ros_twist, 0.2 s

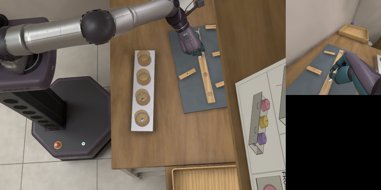R 736 57 889, 46 8 -88, 18 -98 0, 0, tips 15 38 124, 16 53 126, 6 44 71, -10 40 63, -22 39 57. Base. Camera 557 -516 2010, -6 33 -94, 100 -5 -8

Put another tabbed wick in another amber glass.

twist: {linear: {x: -0.064, y: -0.024, z: 0.103}, angular: {x: 0.02, y: -0.01, z: -0.02}}
gripper: {position: 0.000}
thumb: {thumb_x: 0.000, thumb_y: 0.000, thumb_z: 0.000}
index: {index_x: 0.000, index_y: 0.000, index_z: 0.000}
middle: {middle_x: 0.000, middle_y: 0.000, middle_z: 0.000}
ring: {ring_x: 0.000, ring_y: 0.000, ring_z: 0.000}
little: {little_x: 0.000, little_y: 0.000, little_z: 0.000}
cmd_vel: {linear: {x: 0.000, y: 0.000}, angular: {z: 0.00}}
